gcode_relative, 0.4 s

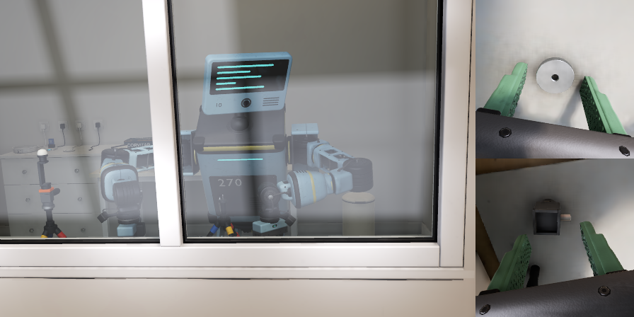R 642 -287 88, -1 0 -100, -99 -10 1, 54. L 460 122 31, 1 1 -100, 67 -74 0, 58. Base. Camera 2051 221 643, -98 -12 -17, -11 99 -4

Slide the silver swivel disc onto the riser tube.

T2 G91 G1 X0.0 Y-0.8 Z-6.2 A0.0 B0.0 C0.0 S18.2
